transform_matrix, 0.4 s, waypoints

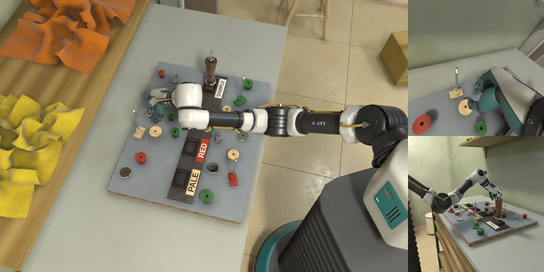R 547 -555 105, 37 7 -92, 20 -98 0, 18, tips 15 22 124, 16 68 125, 6 44 74, -10 40 66, -21 39 59. Base. Camera 588 179 1162, -15 -49 -86, -96 28 0
matrix: 0.906 0.196 0.374 0.547 0.181 -0.981 0.075 -0.555 0.381 0.000 -0.924 0.105; gripper: 0.018; thumb: 0.015 0.022 0.124; index: 0.016 0.068 0.125; middle: 0.006 0.044 0.074; ring: -0.010 0.040 0.066; little: -0.021 0.039 0.059
base: 0.000 0.000 0.000

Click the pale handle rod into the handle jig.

matrix: 0.912 0.085 0.402 0.552 0.078 -0.996 0.034 -0.555 0.403 0.000 -0.915 0.091; gripper: 0.020; thumb: 0.015 0.022 0.125; index: 0.015 0.071 0.125; ring: -0.010 0.040 0.065
